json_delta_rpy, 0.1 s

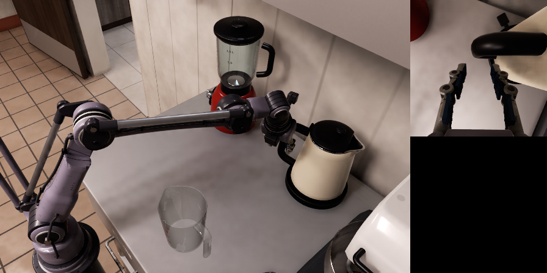R 603 -175 1048, 39 13 -91, 31 -95 0, 43. Camera 26 -562 1752, 44 55 -71, 78 -63 -1

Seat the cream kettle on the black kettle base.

{"arm": {"position": {"x": -14.1, "y": -2.2, "z": 10.9}, "grip": 0.78}}
